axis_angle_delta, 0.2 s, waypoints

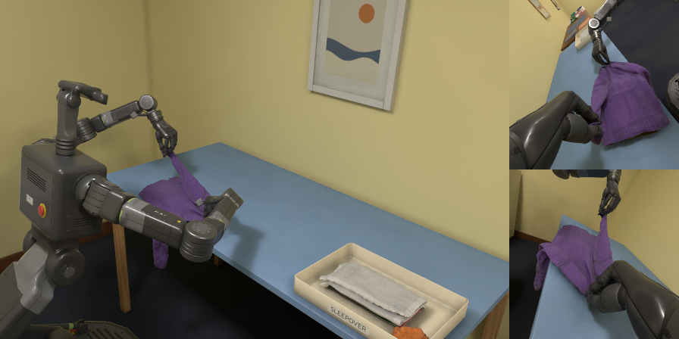R 491 -204 803, 0 34 -94, 43 85 31, 0, tips 14 39 125, 22 48 125, 2 48 126, -13 47 121, -28 49 109. L 563 163 949, 0 0 -100, -16 99 0, 0, tips 15 -39 125, 22 -51 126, 5 -50 125, -13 -47 122, -28 -49 109. Base. Camera -558 -1467 1721, 66 64 -40, 71 -71 3

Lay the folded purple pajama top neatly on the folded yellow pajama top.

right position: 0.0 0.0 0.0; thumb: 0.5 3.4 -1.6; index: -0.3 -1.8 -0.9; middle: 0.3 -1.0 -0.6; ring: 0.0 0.1 0.0; little: 0.0 0.1 0.0
left position: 0.3 2.9 -3.2; rotation: 0.07 0.33 0.94 0.4; thumb: 0.4 -3.3 -1.7; index: -0.3 2.0 -0.9; middle: 0.0 0.8 -0.4; ring: 0.0 0.0 0.0; little: 0.0 -0.1 0.0
base: 0.0 0.0 0.0
